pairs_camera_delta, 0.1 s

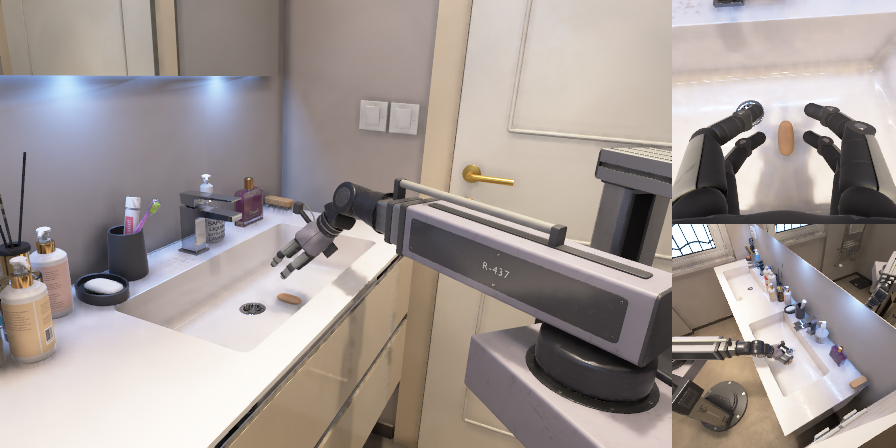R -114 95 1137, -62 58 53, 47 -26 84, 46, tips 19 -31 146, 18 31 147, -18 31 147, -18 -31 147. Camera 1260, 5 -95 -31

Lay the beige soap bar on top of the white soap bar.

position x=-1 y=+25 z=+8 rotation rx=+0.4 ry=-0.2 rz=+0.8 grip=-1 thumb thumb_x=+0 thumb_y=+0 thumb_z=+0 index index_x=+0 index_y=+0 index_z=+0 middle middle_x=+0 middle_y=+0 middle_z=+0 ring ring_x=+0 ring_y=+0 ring_z=+0
